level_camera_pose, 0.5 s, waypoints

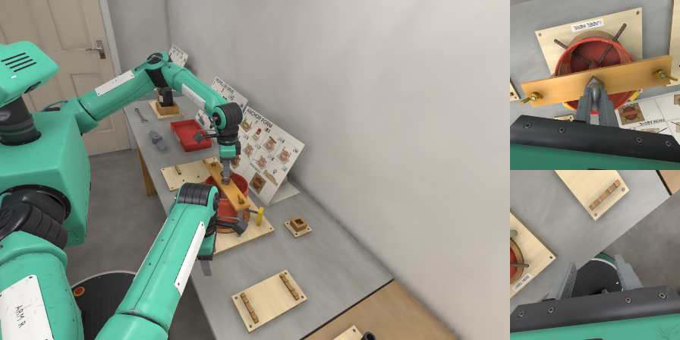R -67 595 423, 10 99 1, -1 1 -100, 59. L -55 542 739, 0 100 0, -15 0 99, 11. Base. Camera 768, 5 58 81, 100 -8 0
R483649356510599501499501400059 L486636435500600500485500599011 B500500500

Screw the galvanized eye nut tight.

L486636435500600500583500556008
